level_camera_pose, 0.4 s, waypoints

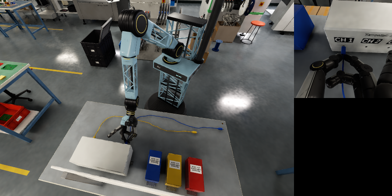R -154 858 315, -14 65 -74, -98 1 19, 1, tips 0 -13 176, 30 126 156, 0 12 179, -30 -25 119. Base. Camera 1712, -1 78 63, 100 2 0
R462714329486565426402501519001t500500500i500500500m500500500r500500500 B500500500

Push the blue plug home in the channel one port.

R461714325486565425402501519000t500500499m500497498
